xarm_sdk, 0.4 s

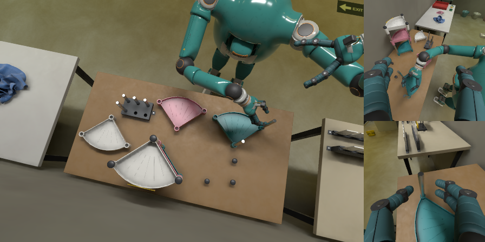R 440 240 233, 0 82 -57, 100 2 3, 44, tips 0 -31 145, 12 30 147, -12 30 147. L 347 206 578, 41 -70 -58, -86 -50 0, 126, tips 0 75 145, 12 -74 147, -12 -74 147. Base. Camera 817 -18 1208, -19 -10 -98, -41 91 -1
right.set_servo_cartesian([440.0, 239.9, 232.8, 176.8, -55.5, 93.8])
right.set_gripper_position(295)
right.move_thumb(0.0, -30.9, 145.1)
right.move_index(11.5, 30.2, 147.0)
right.move_middle(-11.5, 29.8, 146.8)
left.set_servo_cartesian([346.6, 206.1, 577.8, -179.9, -54.6, -59.8])
left.set_gripper_position(850)
left.move_thumb(0.0, 75.1, 145.4)
left.move_index(11.5, -74.1, 146.5)
left.move_middle(-11.5, -74.1, 146.5)
base.move(0.0, 0.0, 0.0)

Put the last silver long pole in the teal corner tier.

right.set_servo_cartesian([465.0, 145.1, 235.6, 177.8, -55.7, 90.8])
right.set_gripper_position(297)
right.move_thumb(0.0, -31.4, 145.0)
right.move_index(11.5, 30.4, 146.9)
right.move_middle(-11.5, 30.6, 146.7)
left.set_servo_cartesian([346.6, 205.8, 577.9, -179.8, -54.6, -59.8])
